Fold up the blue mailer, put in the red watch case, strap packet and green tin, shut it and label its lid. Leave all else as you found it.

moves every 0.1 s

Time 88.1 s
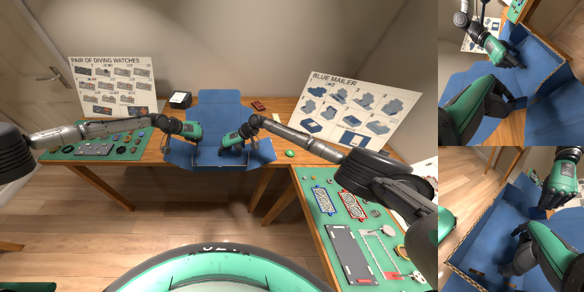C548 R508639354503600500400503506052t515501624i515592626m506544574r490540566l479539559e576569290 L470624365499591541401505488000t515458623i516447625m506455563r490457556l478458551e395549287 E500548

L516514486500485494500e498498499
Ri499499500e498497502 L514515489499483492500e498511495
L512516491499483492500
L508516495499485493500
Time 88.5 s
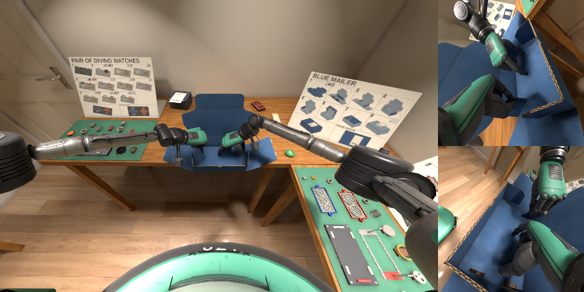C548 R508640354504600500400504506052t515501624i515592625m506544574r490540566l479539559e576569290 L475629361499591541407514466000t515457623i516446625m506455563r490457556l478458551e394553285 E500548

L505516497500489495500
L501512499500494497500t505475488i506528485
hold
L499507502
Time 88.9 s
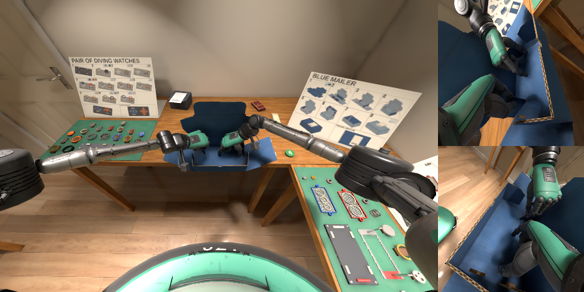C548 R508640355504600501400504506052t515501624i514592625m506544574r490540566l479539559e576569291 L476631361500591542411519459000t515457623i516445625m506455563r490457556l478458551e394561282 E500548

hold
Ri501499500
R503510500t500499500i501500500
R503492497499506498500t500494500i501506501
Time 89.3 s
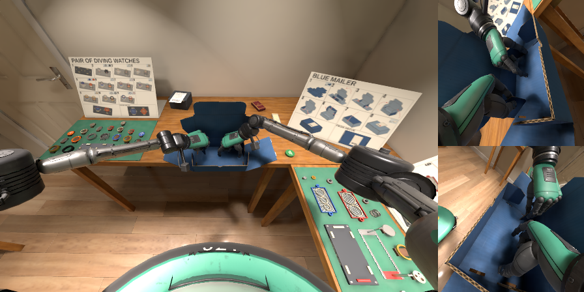C548 R509640354504600501400504506052t515501624i515593625m506544574r490540566l479539559e576569290 L476631361500591542411519459000t515457623i516445625m506455563r490457556l478458551e394561282 E500548

R504465493499514500500t500489499i501511499 L498508501
R501440491500520502500t500489499i501512498 L498508501
R498431489501523503500t500493499i500506498 L498509500
R489436489500526503500 Lt503476488
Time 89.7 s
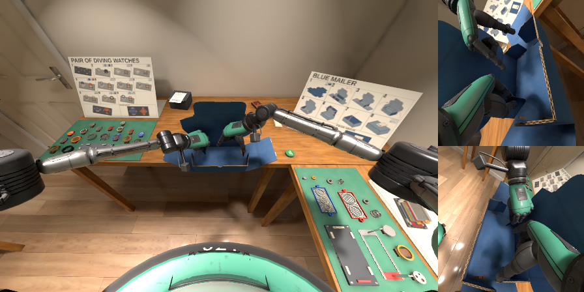C548 R508617350501600501406501534071t515488623i515605624m506544574r490540566l479539559e589562286 L476631361500591542411519459000t516456623i516445625m506455563r490457556l478458551e394561282 E500548

R479443491499531502500i500502499e512477502
R472450493499534501500
R470455494499535501500
R468465506499532501500
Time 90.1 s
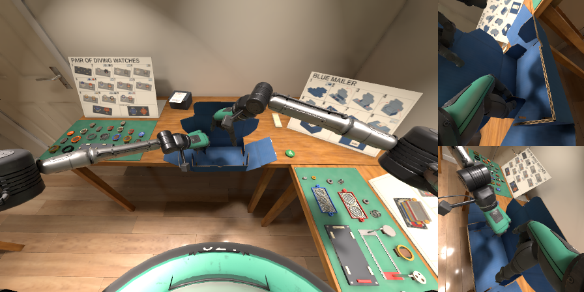C548 R498597347500600501431500572070t515488623i516602625m506544574r490540566l479539559e591555288 L476631361500591542411519459000t515456623i516445625m506455563r490457556l478458551e394561282 E500548

R467476522499528501500
R474488536499519500500
R487496544499509500500
R497502545
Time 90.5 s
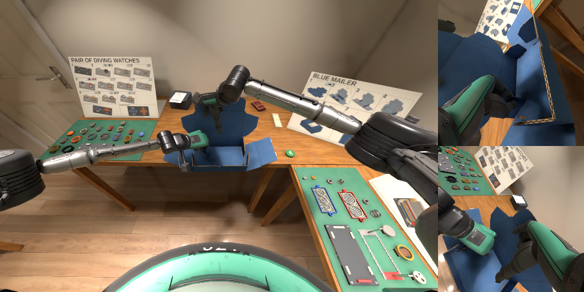C548 R490593361500600500448501586069t515488623i516601625m506544574r490540566l479539559e577553297 L477631361500591542411519459000t515456623i516445625m506455563r490457556l478458551e394561282 E500548

R500507543 Lt503477489i506529484
R500511539i499507498
R500514536i499508497e480498506
R500517533i498509497
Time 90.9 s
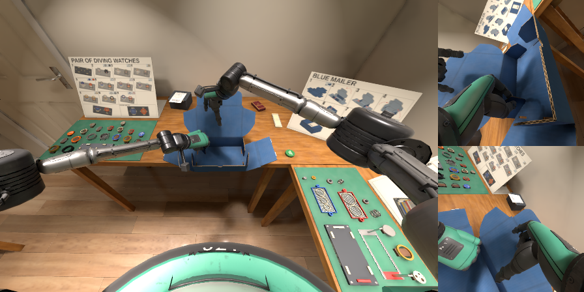C548 R489596374500600499448501585070t515488623i516602625m506544574r490540566l479539559e567552300 L476631361500591542411519459000t515456623i516445625m506455563r490457556l478458551e394561282 E500548

R500518530501501500500i499508497
R500516521i499506498
R500508511
hold
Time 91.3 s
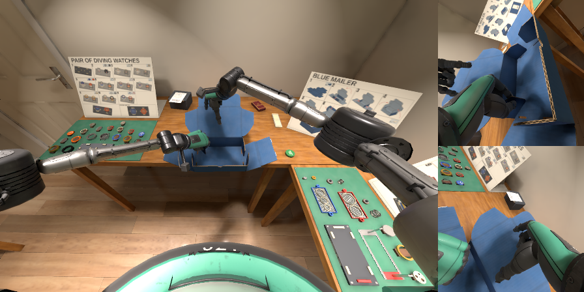C548 R489601382500600500448500586073t515488623i515608623m506544574r490540566l479539559e561553301 L476631361500591542411519459000t515456623i516445625m506455563r490457556l478458551e394561282 E500548

Ri499502499
Ri499501500
Ri499500500
Ri499499500
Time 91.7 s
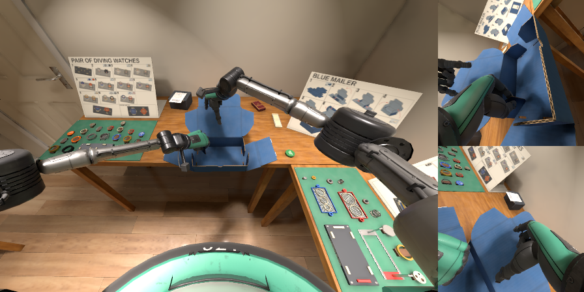C548 R489601382500600500449500586073t515488623i515609623m506544574r490540566l479539559e561553301 L476631361500591542411519459000t515456623i516445625m506455563r490457556l478458551e394561282 E500548

Ri500499500
Ri500498501
hold
Ri500498501
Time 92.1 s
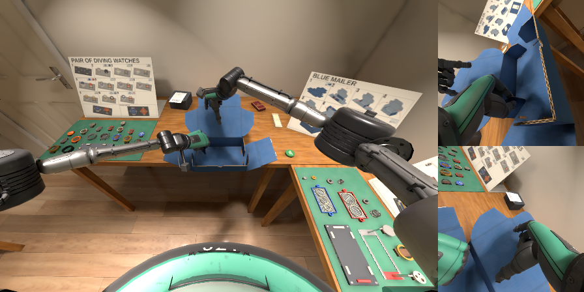C548 R489601382500600501449500586073t515488623i515607623m506544574r490540566l479539559e561553301 L476631361500591542411519459000t515456623i516445625m506455563r490457556l478458551e394561282 E500548

R504499495499499500500t500503501i500489503
R516492474499494500500t500509501i500487502 Lt503478489i506530483
R530486453500489500500t500512501i500489501
R542485444500484500500t500512500e569499475
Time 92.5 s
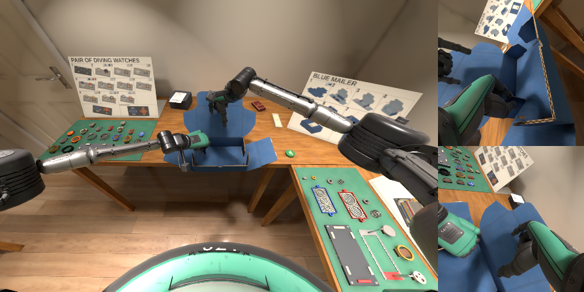C548 R495598372500600501442499582057t515497625i515594625m506544574r490540566l479539559e574554297 L477631360500591542411519459000t515456623i516445625m506455563r490457556l478458551e395561281 E500548

R548491447499479500500t500504500i500495500
R554503460499472499500t500501500i500499500
R559514473499467499500t500507500i500492500m500500499l500500499
R563521481499464499500t500501500i500499500m500499500l501500500
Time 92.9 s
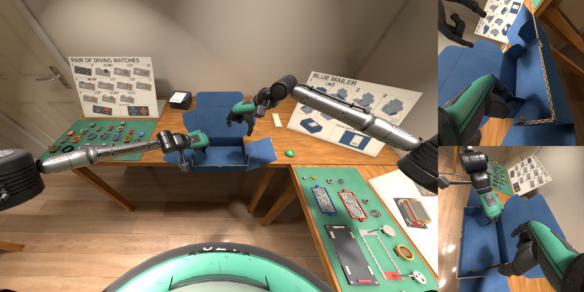C548 R516598355501600501418500557048t515503624i515589625m506544574r490540566l478539559e596553284 L476631361500591542411519459000t515457623i516445625m506455563r490457556l478458551e394561282 E500548

R565522484499464500500t500501500m500500501
R567523486500467502500i500502500m500500501l500500501
R569523488500473504500
R571523490500482506500e516501479
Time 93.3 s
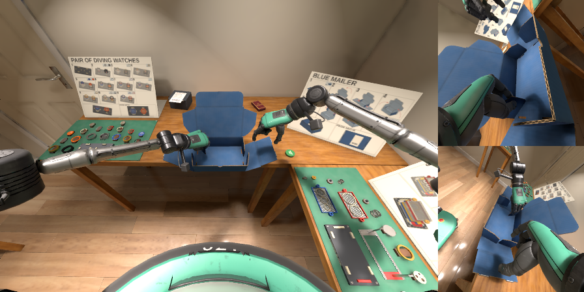C548 R545608347497600501401497513047t515504624i515589625m506543575r490540566l478539560e606555274 L476631361500591542411519459000t515457623i516445625m506455563r490457556l478458551e394561282 E500548

R572522492499490509500e515500479
R573522494499496510500e512501481
R564519495499499510500
R538511498
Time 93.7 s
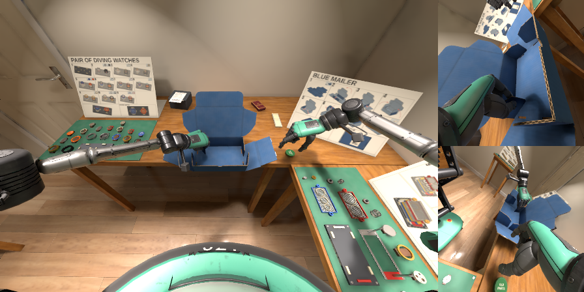C548 R571615344483599500402483507047t515504624i515589625m506543575r490540566l478539560e610556266 L476631361500591542411519459000t515457623i516445625m506455563r490457556l478458551e394561282 E500548

R513504500
L497509500
hold
R499501501500500500500 Lt503478491i506531483
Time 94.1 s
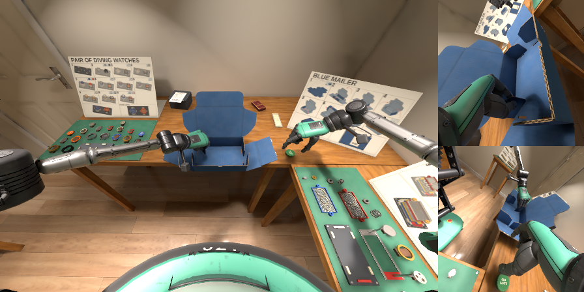C548 R573616344483599500402483507047t515504624i515589625m506543575r490540566l478539560e611556266 L476631361500591542411519459000t515457623i516445625m506455563r490457556l478458551e394561282 E500548

hold
R500505502
R499515502
R497526501
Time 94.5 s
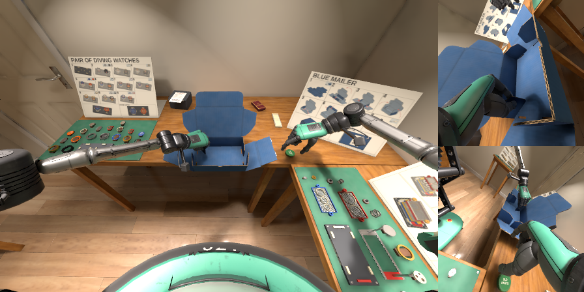C548 R572619344483598500402483507047t515504624i515589625m506543575r490540566l478539560e610557266 L476631361500591542411519459000t515457623i516445625m506455563r490457556l478458551e394561282 E500548

R496531501
R494527502
R488513501
R481499501500501499500
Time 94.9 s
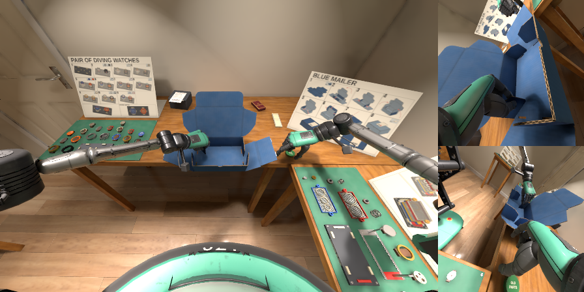C548 R569627344483598500402483507046t515504624i515588625m506543575r490540566l478539560e607561267 L476631361500591542411519459000t515457623i516445625m506455563r490457556l478458551e394561281 E500548

R475488503500501497500
R471485505500500495500
R468485507500499493500i500509499 Lt503478489i507532481
R466486507499500493500t500502500i499512499e496492511
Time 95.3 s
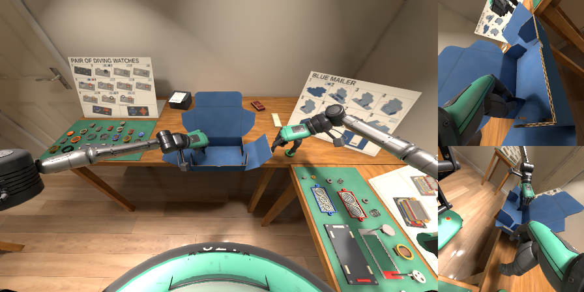C548 R559621346489599500401489507043t515504625i516582626m506543575r490540566l478539560e607559268 L476631361500591542411519459000t515457623i516445625m506455563r490457556l478458551e394561282 E500548

R466487507499500493500i499513499 Li507531482
R470484507500500493500i499507499
R473483506500500493500
R473484506500500494500t500502500i500496500
